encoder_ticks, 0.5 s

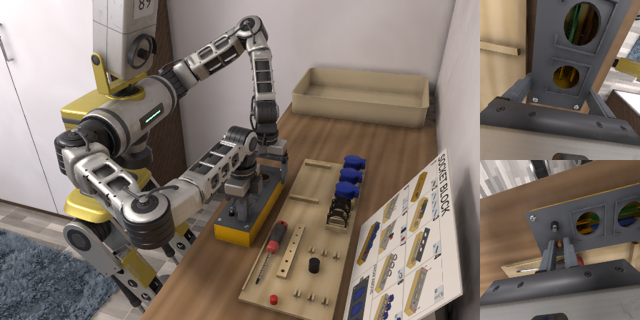R joints 84 32 -82 110 -93 96 -99, 394 -85 70, 1 0 -100, 6 100 0, 15. L joints 125 28 -135 115 -69 56 154, 389 133 45, 0 0 -100, -100 6 0, 96. Torso joints 315. Base. Camera 675 -836 707, -31 80 -51, 94 34 -4
3008,2408,1120,3298,991,3145,920,15,3466,2369,513,3352,1258,2680,3804,96,315,0,0,2048

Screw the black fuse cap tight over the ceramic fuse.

3047,2403,1145,3163,1016,3178,788,44,3465,2369,514,3350,1260,2682,3802,56,315,0,0,2048
